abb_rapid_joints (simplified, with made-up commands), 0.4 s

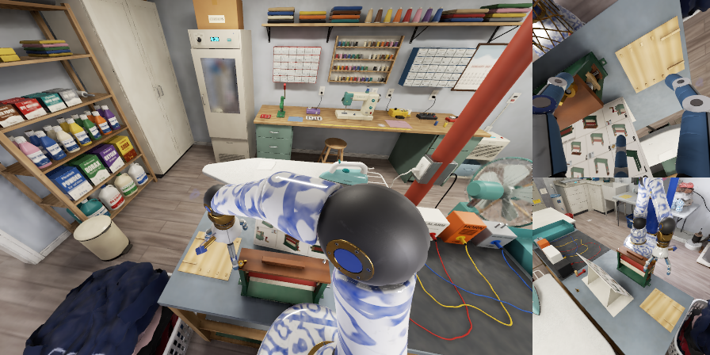R joints -37 14 18 112 -10 48 30, 334 334 1065, 12 7 -99, 86 49 14, 139, tips 0 -80 145, 66 38 147, -66 38 147. Torso joints 589. Base. Camera 25 163 1625, 77 11 -63, 14 -99 0
MoveAbsJ [-36.6,13.7,17.9,111.7,-10.0,48.0,30.2], v10, fine, tool0;
g_MoveTo 138.9;
Set_thumb [0.0,-80.3,145.4];
Set_index [65.7,37.7,147.1];
Set_middle [-66.2,37.9,146.8];
Set_torso [589.4];
Set_base [0.0,0.0,0.0];

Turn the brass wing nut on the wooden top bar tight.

MoveAbsJ [-32.8,14.1,16.8,111.3,-9.1,47.6,24.8], v100, fine, tool0;
g_MoveTo 136.1;
Set_thumb [0.0,-75.4,146.7];
Set_index [66.0,37.8,147.0];
Set_middle [-66.6,38.1,147.2];
Set_base [-0.1,0.2,0.0];
